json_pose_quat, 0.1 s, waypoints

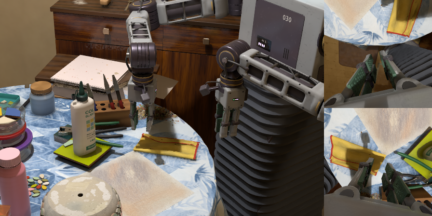R 572 -82 855, -1 -1 -100, 73 -68 0, 34. L 426 144 906, 0 1 -100, -31 -95 -1, 20. Camera 1283 1019 1659, -50 -71 -50, -82 56 3
{"right": {"position": [0.572, -0.082, 0.855], "rotation": [0.001, 0.917, 0.398, -0.005], "gripper": 0.034}, "left": {"position": [0.426, 0.144, 0.906], "rotation": [0.004, -0.988, 0.155, 0.000], "gripper": 0.020}}

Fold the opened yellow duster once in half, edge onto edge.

{"right": {"position": [0.572, -0.083, 0.856], "rotation": [0.001, 0.915, 0.403, -0.004]}, "left": {"position": [0.430, 0.129, 0.897], "rotation": [0.001, -0.997, 0.074, -0.001]}}
